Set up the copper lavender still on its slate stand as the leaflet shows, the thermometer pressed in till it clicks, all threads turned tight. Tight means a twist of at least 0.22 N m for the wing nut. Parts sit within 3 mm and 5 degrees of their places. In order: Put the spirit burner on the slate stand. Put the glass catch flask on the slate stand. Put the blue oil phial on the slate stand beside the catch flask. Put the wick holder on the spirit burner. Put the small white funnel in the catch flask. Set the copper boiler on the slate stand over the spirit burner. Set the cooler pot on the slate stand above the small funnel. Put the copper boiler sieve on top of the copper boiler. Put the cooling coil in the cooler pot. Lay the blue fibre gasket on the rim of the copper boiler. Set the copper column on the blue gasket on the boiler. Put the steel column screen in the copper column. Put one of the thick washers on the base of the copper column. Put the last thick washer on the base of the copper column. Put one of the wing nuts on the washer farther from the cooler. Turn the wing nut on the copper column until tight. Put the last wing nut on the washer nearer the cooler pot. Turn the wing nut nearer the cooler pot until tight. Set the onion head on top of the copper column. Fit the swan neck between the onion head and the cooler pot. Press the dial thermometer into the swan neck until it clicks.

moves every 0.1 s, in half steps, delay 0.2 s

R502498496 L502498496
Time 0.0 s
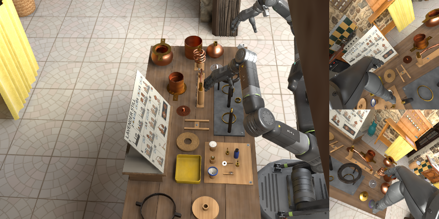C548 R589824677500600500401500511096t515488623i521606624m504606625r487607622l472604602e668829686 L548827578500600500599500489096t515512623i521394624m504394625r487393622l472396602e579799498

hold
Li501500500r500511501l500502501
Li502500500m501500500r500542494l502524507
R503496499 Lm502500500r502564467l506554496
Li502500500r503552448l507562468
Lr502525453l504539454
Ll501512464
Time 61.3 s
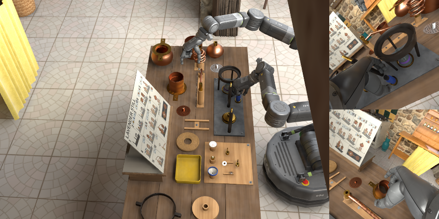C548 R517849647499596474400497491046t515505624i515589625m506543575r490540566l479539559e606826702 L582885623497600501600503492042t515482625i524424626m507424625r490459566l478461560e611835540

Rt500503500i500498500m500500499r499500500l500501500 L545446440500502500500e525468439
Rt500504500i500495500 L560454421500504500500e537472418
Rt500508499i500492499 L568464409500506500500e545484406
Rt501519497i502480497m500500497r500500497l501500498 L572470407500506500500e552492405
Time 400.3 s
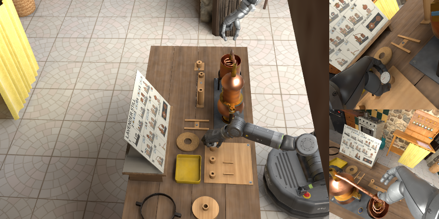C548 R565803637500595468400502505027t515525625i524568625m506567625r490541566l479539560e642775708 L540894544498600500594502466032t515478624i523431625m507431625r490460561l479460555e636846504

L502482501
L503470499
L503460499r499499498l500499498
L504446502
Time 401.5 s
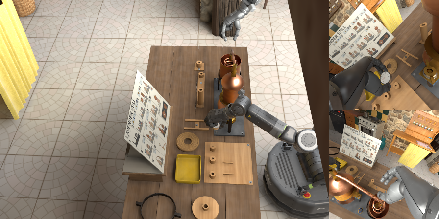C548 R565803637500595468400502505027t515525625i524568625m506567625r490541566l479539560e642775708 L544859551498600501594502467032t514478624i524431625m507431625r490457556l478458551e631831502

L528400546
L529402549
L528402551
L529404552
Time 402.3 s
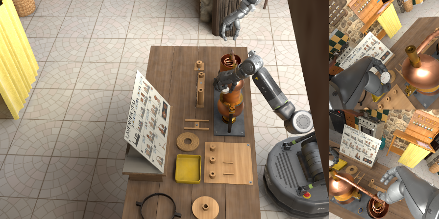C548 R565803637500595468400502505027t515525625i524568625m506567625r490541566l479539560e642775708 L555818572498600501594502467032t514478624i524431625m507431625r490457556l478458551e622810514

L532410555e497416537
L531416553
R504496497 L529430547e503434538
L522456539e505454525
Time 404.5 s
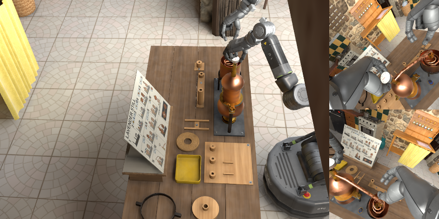C548 R565803637500595468400502505027t515525625i524568625m506567625r490541566l479539560e642775708 L566798592499600501594502467032t515478624i524431625m507431625r490457556l478458551e621792524

L504508497
L504510497
L503512499
L503514499
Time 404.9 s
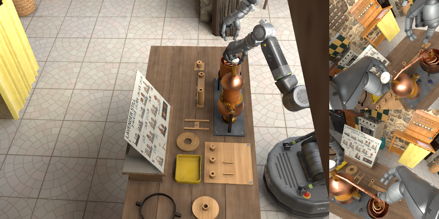C548 R565803637500595468400501505027t515525625i524568625m506567625r490541566l479539560e642775708 L566800592498600501594502467032t515478624i524431625m507431625r490457556l478458551e621794523

L501512498
L504514497
L503516499
L503520499
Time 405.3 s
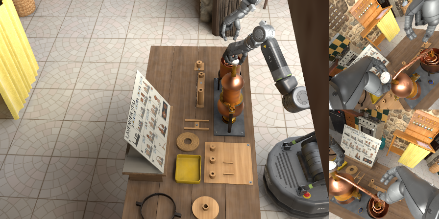C548 R565803637500595468400501505027t515525625i524568625m506567625r490541566l479539560e642775708 L566801592498600501594502467032t515478624i524431625m507431625r490457556l478458551e621795523

L503522499t502472492m499513496
L503516499
L503518499
hold
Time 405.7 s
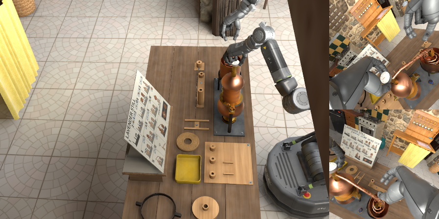C548 R565803637500595468400501505027t515525625i524568625m506567625r490541566l479539560e642775708 L566803592498600501594503467032t515478624i523431625m506431625r490457556l478458551e621796522

L501498498500500500500
hold
hold
hold
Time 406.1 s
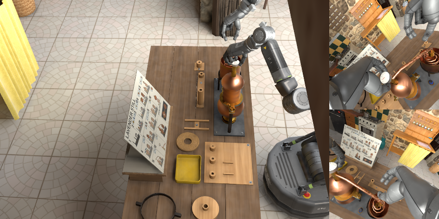C548 R565803637500595468400502505027t515525625i524568625m506567625r490541566l479539560e642775708 L566803592498600501594503467032t514478624i523431625m506431625r490457556l478458551e621796523

hold
hold
Lt502478495i499511498m500510497
L504500497498502499500t501492499i500504499m500504499
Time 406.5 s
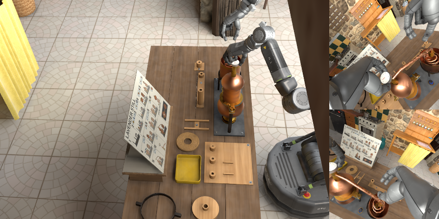C548 R565803637500595468400501505027t515525625i524568625m506567625r490541566l479539560e642775708 L566803592498600501594503467032t514478624i523431625m506431625r490457556l478458551e621796522

Lt500501500i500499500m500499500
Lt500501500i500499500m500499500
Lt500502500i499498500m500498500
Lt500502500i500498500m500498500
Lt500505500i500494500m500493500r500501501l500501501
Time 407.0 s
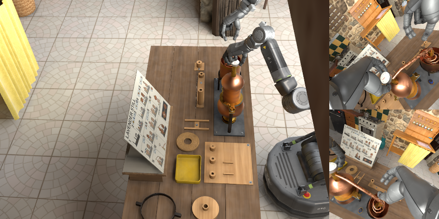C548 R565803637500595468400502505027t515525625i524568625m506567625r490541566l479539560e642775708 L566803592498600500594502466036t515481624i524429625m506429625r490457556l478458551e621795523

Lt500506500i500492500m500491500r500501502l501502503
Lr500502506l501502505
L501496498r500501504
Lt501500500m500499500r500503504
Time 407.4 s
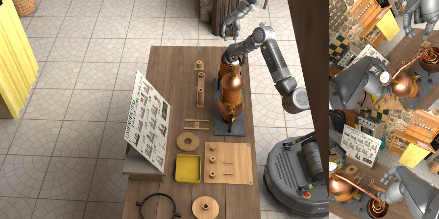C548 R565803637500595468400502505027t515525625i524568625m506567625r490541566l479539560e642775708 L566803592498600500594502466050t514486624i523421625m506421625r490459558l479460554e621796523

Lr500502503l500500502
Lr500501503
Lr500500502l500500502
Ll500500502
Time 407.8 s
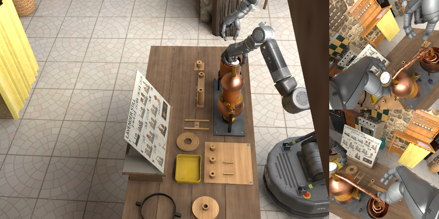C548 R565803637500595468400502505027t515525625i524568625m506567625r490541566l479539560e642775708 L566803592498600500594502466051t515486624i523420625m506420625r490461564l479461558e621795523

Lr500499502
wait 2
L504488497
L505478496
L507470490
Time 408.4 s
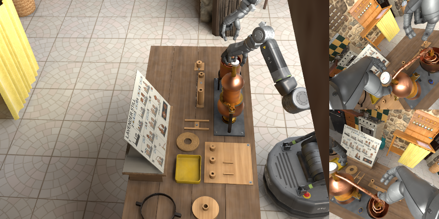C548 R565803637500595468400502505027t515525625i524568625m506567625r490541566l479539560e642775708 L566802592498600500594502466051t515486624i523420625m506420625r490460566l478461559e621795523

L516468479
L530468457e514474456
L542472436e522478432
L550476422e525492427
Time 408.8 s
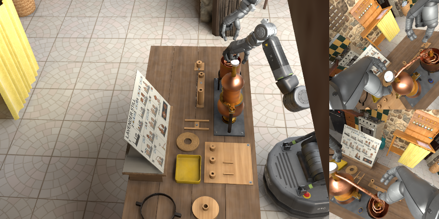C548 R565803637500595468400502505027t515525625i524568625m506567625r490541566l479539560e642775708 L570796586498600500594502466051t515486624i523420625m506420625r490460566l478461559e622791519

L551480425e524502433
L542488436501500498500
L533490450
L522494466
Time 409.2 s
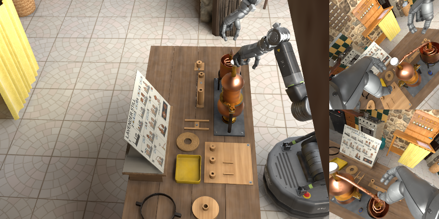C548 R565803636500595468400501505027t515525625i524568625m506567625r490541566l479539560e642775708 L578792573498600501594503466051t515486624i523420625m506420625r490460566l478461559e627790505

L514494478
L509496487
hold
hold
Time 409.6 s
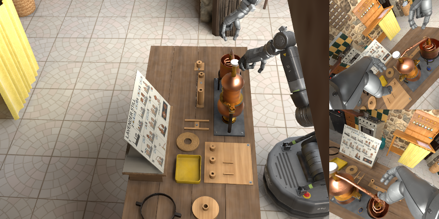C548 R565803637500595468400502505027t515525625i524568625m506567625r490541566l479539560e642775708 L581792568498600501594502466051t515486624i523420625m506420625r490460566l478461559e629791501

hold
hold
hold
hold
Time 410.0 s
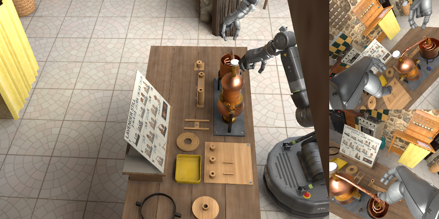C548 R565803637500595468400502505027t515525625i524568625m506567625r490541566l479539560e642775708 L581792568498600501594502466051t515486624i523420625m506420625r490460566l478461559e629791501

hold
hold
L503498499
hold
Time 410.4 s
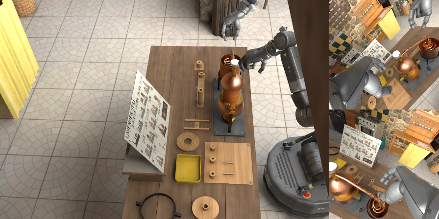C548 R565803637500595468400502505027t515525625i524568625m506567625r490541566l479539560e642775708 L581792568498600501594502466051t515486624i523420625m506420625r490460566l478461559e629791501

done
